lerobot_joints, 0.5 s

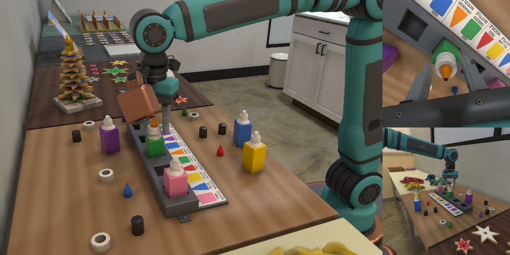R joints -10 7 96 0 78 -55, 714 110 106, 0 0 -100, -90 43 0, 47. Base. Camera 717 821 454, -11 -89 -44, -99 12 2
{"j1.pos": -9.6, "j2.pos": 6.7, "j3.pos": 95.6, "j4.pos": -0.3, "j5.pos": 77.5, "j6.pos": -54.8, "grip.pos": 43, "forward.pos": 0.0, "left.pos": 0.0, "turn_left.pos": 0.0}

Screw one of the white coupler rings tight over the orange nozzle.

{"j1.pos": -9.6, "j2.pos": 6.9, "j3.pos": 95.3, "j4.pos": -0.1, "j5.pos": 77.9, "j6.pos": -122.7, "grip.pos": 43, "forward.pos": 0.0, "left.pos": 0.0, "turn_left.pos": 0.0}
